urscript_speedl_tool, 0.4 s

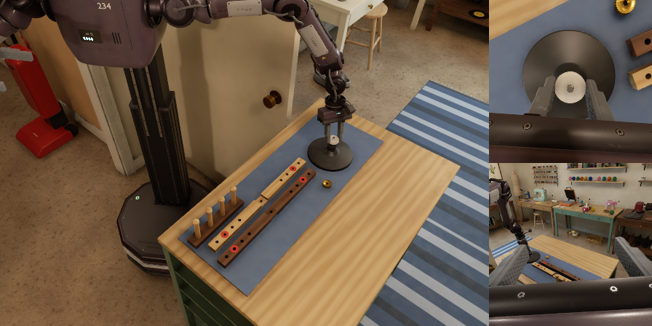R -499 495 713, 99 7 -9, -9 -5 -99, 110. L 322 988 1010, 9 96 -27, -95 0 -32, 37. Base. Camera 1087, 0 74 67, 100 0 0

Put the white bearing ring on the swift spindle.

speedl(in_tool([0.000, 0.000, 0.000, 0.00, 0.00, 0.00]), a=5) # right
rq_move(0) # right
speedl(in_tool([-0.013, -0.003, 0.041, 0.00, 0.00, 0.00]), a=5) # left
rq_move(255) # left
set_base([0.000, 0.000, 0.000])
